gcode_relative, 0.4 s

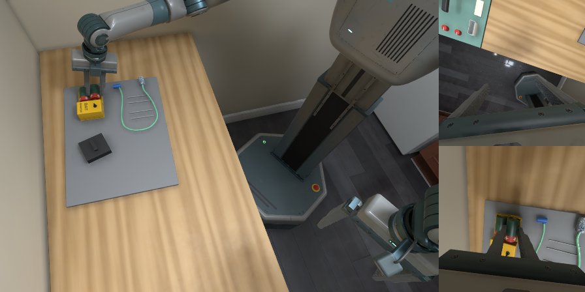R 623 -615 912, 22 -12 -97, -83 49 -26, 32. L 521 258 1168, 0 0 -100, 0 -100 0, 128. Base. Camera 820 85 1739, -40 -27 -88, -71 70 11

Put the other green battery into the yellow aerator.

T1 G91 G1 X-2.9 Y0.9 Z5.1 A0.0 B0.0 C0.0 S46.9
